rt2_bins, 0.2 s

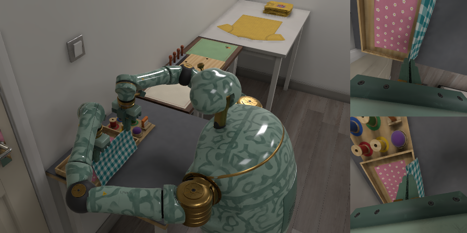R 575 -73 125, 7 0 -100, -100 1 -7, 2. L 578 131 124, 6 1 -100, -100 0 -6, 2. Base. Camera -88 808 1004, 36 -71 -60, -89 -45 1

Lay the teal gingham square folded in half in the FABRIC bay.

0 149 128 115 128 125 128 244 148 128 114 128 124 128 255 128 128 128
